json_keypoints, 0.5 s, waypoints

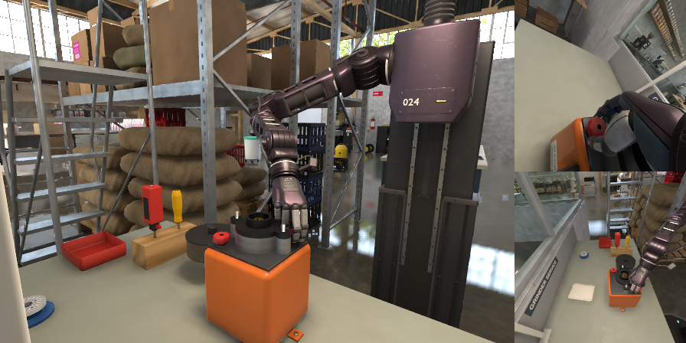R 439 -166 181, 1 0 -100, 70 72 1, 25, tips 12 21 104, 20 59 106, 5 58 105, -8 35 47, -18 35 43. Base. Camera 907 103 409, -77 -61 -18, -62 79 0
{"arm": {"points": [438.5, -166.2, 300.5, 423.5, -181.8, 180.4, 455.0, -149.6, 180.7], "thumb": [11.6, 20.7, 104.2], "index": [19.8, 58.5, 105.6], "middle": [4.9, 58.1, 104.8], "ring": [-8.2, 34.9, 47.2], "little": [-18.0, 34.7, 42.7]}, "base": [0.0, 0.0, 0.000]}

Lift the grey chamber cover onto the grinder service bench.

{"arm": {"points": [438.9, -166.7, 300.2, 418.6, -187.4, 180.1, 460.1, -144.9, 180.4], "thumb": [12.1, 11.4, 104.5], "index": [19.5, 67.4, 105.8], "middle": [5.0, 67.5, 105.2], "ring": [-8.2, 34.0, 49.3], "little": [-17.4, 34.0, 43.2]}, "base": [-0.1, 0.1, 0.000]}
